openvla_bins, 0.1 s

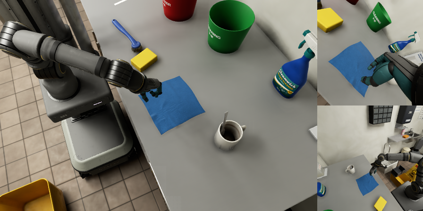R -25 -29 852, -1 59 81, 86 -40 30, 15, tips 13 20 105, 12 59 105, 5 37 62. Camera 842, -2 -48 -88

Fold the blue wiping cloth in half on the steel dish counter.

127 128 128 129 127 128 47 128 128 128 128 128 128 128 128 128
